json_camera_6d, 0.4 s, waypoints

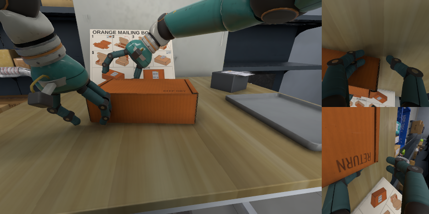R -157 -103 500, -77 60 22, -64 -69 -33, 50, tips 0 -34 146, 12 33 147, -12 33 147. L -166 25 341, 12 71 69, -99 13 3, 49, tips 0 34 145, 12 -33 146, -12 -31 146. Base. Head -6 22. Camera 177, 0 -93 -37
{"right": {"position": [-0.157, -0.103, 0.500], "rotation": [0.048, 0.395, -0.917, -0.641, -0.692, -0.332], "gripper": 0.050, "thumb": [0.000, -0.034, 0.146], "index": [0.012, 0.033, 0.147], "middle": [-0.012, 0.033, 0.147]}, "left": {"position": [-0.166, 0.025, 0.341], "rotation": [0.070, 0.689, -0.722, -0.991, 0.133, 0.031], "gripper": 0.049, "thumb": [0.000, 0.034, 0.145], "index": [0.012, -0.033, 0.146], "middle": [-0.012, -0.031, 0.146]}, "base": [0.000, 0.000, 0.000], "head": [-0.104, 0.383]}

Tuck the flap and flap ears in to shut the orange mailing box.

{"right": {"position": [-0.160, -0.100, 0.496], "rotation": [0.051, 0.381, -0.923, -0.641, -0.697, -0.323], "gripper": 0.051, "thumb": [0.000, -0.035, 0.145], "index": [0.012, 0.033, 0.147], "middle": [-0.012, 0.033, 0.147]}, "left": {"position": [-0.168, 0.019, 0.350], "rotation": [0.084, 0.697, -0.712, -0.990, 0.138, 0.019], "gripper": 0.051, "thumb": [0.000, 0.034, 0.146], "index": [0.012, -0.032, 0.146], "middle": [-0.012, -0.034, 0.148]}, "base": [0.000, 0.000, 0.000], "head": [-0.103, 0.383]}
